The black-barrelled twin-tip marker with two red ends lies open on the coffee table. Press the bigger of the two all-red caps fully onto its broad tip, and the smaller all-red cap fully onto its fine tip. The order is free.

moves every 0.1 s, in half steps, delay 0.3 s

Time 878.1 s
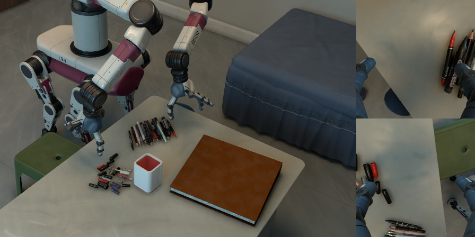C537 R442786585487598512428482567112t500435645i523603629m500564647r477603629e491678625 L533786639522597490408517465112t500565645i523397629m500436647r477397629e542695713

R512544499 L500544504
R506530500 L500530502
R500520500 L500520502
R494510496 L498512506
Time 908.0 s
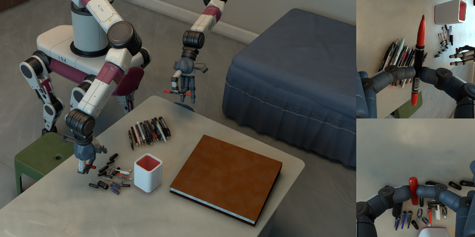C537 R448794564505599515525484596005t500486628i523578645m500509631r477582643e476690612 L523766641476568430447431450003t500513629i523411640m500492632r477422645e563709755

R551482542492462495500 L503498512498508506500
R549482542494462496500e541464541 L501498512496508506500
R549482542494462496500e539466543 L501500512496508506500
R551480540494462496500 L503498512498508504500
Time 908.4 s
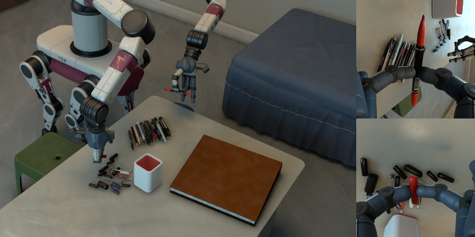C537 R458789572505599511499489599005t500486628i523578645m500509631r477579644e487683621 L524765643470565431447428455003t500513629i523411640m500492632r477422645e565707757

R551480540492464495500 L503498512498508504500
R549482540492464495500 L501498512498510506500
R549482542494464496500 L501500510498508506500
R549482542494462496500 L501498510496508506500
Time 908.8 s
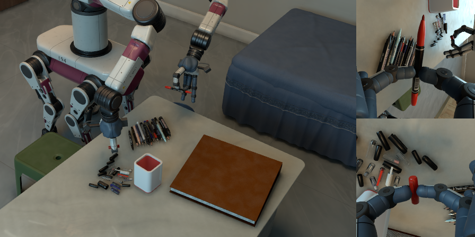C537 R467785580505600508474493596005t500486628i523578645m500509631r477579645e493678628 L524765645464563431447425459003t500513629i523411640m500492632r477422645e566705758

R549482540492462495500e519456540 L501498512496508506500
R549482540492462495500e508440525 L503498512496508506500
R551480540494464496500e503434518 L503498510498508506500
R549480542494464498500e499438514 L501498510498508506500
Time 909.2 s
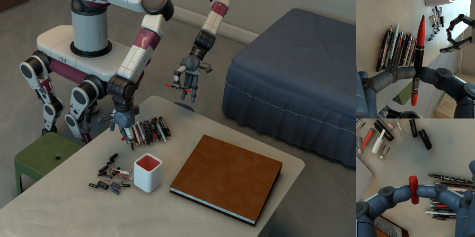C537 R478782588507600504449500586005t500486628i523578645m500509631r477579645e500673639 L524764648458559432448422465003t500513629i523411640m500492632r477422645e567705761

R549482540494462498500e495438512 L501500512498508506500
R549482540494462496500e491440507 L503498512496508504500
R549480542494464494500e489444507 L503498510496510504500
R549482542492464495500e488448505 L501500510498510506500
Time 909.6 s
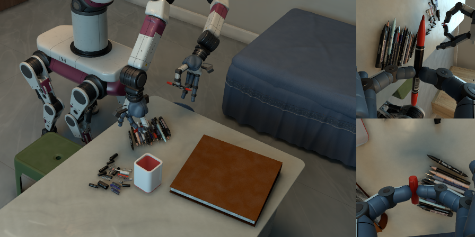C537 R488778597508600501428506569005t500486628i523578645m500509631r477579645e501660644 L524764650451556433449419469003t500513629i523411640m500492632r477422645e565709764

R549480540492462495500e484448501 L501498510498508506500
R549480540494462496500e482452497 L501498512496508506500
R551480540494464496500e486460503 L501498510496508506500
R549482540494464496500e488464505 L501500512498508506500
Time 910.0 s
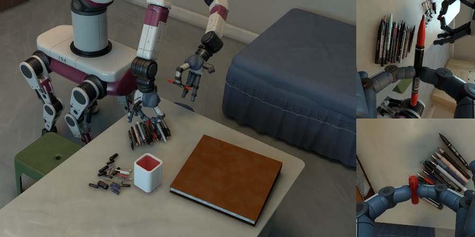C537 R499774605512599498412512546005t500486628i523578645m500509631r477579645e499648646 L525763652445553435451417475003t500513629i523411640m500492632r477422645e564713767

R549482540492462495500e491472509 L503498512498508506500
R549482540492462495500e495474516 L501498512496508506500
R551482540494464496500e491476507 L503496510496508506500
R549482540494464494500 L501498510496508504500
